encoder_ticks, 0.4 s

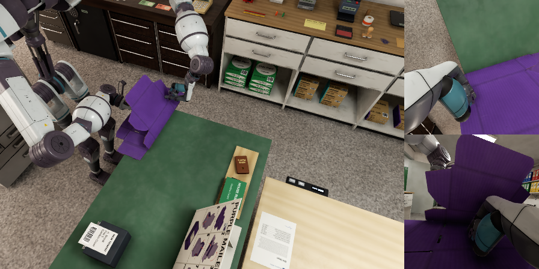R joints 60 28 -112 117 -36 -103 132, 497 32 853, 67 22 -70, 73 -38 58, 0, tips 30 55 100, 26 60 154, 9 54 93. L joints 95 37 -111 86 118 -78 55, 548 115 934, -89 -28 -35, -36 -4 93, 0, tips 30 -54 100, 26 -58 153, 8 -55 93. Torso joints 551. Base. Camera 1019 -703 1879, -19 56 -81, 93 36 3
2727,2368,779,3382,1633,881,3555,0,30,55,100,26,60,154,9,54,93,3125,2472,783,3023,3390,1158,2673,0,30,-54,100,26,-58,153,8,-55,93,551,0,0,2048

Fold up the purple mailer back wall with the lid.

2684,2361,808,3352,1580,869,3560,0,30,55,100,26,55,152,8,55,94,3102,2451,771,2997,3368,1184,2656,0,30,-55,99,26,-59,154,8,-55,93,551,0,0,2048
